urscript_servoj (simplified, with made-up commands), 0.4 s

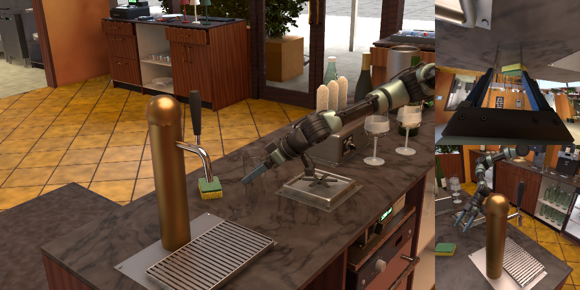R joints 62 67 -111 105 15 -52 72, 598 -21 66, 74 0 -67, 0 100 0, 63. Torso joints 636. Camera 63 1068 659, 47 -80 -38, -87 -49 -5
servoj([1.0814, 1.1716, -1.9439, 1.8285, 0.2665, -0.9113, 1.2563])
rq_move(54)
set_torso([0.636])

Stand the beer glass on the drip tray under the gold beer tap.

servoj([1.0828, 1.1964, -1.9203, 1.8673, 0.3002, -0.9435, 1.2465])
rq_move(86)
